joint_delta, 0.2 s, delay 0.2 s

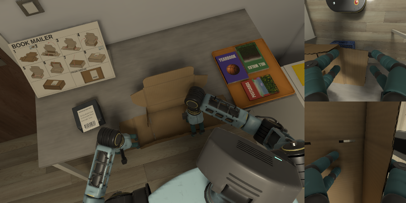R joints 28 20 -49 99 43 -109 -126, 371 -84 904, -18 0 -98, -98 2 18, 62, tips 19 -39 131, 19 39 131, -19 39 131, -19 -39 131. L joints -5 37 -12 125 42 -97 -59, 361 226 926, 9 -17 -98, 1 99 -17, 61, tips 18 39 131, 19 -39 131, -19 -40 131, -19 39 131. Torso joints 813. Base. Camera 22 112 1977, 44 -4 -90, -26 -96 -9

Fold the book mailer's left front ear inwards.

R506489498454511507479514t499485499i500500500m500500501r500488501 L441494475572460491547501i500499500m500500500r500500500 T498 B500500500
